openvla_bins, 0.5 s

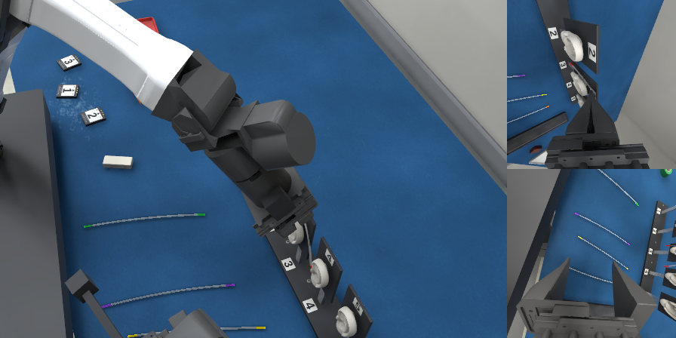R -134 213 721, -6 18 98, 84 -53 14, 75. L 60 54 805, 55 59 59, 79 -60 -13, 0. Camera 801, 5 -64 -77

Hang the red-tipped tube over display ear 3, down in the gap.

128 128 128 128 128 128 255 127 129 129 128 128 128 1
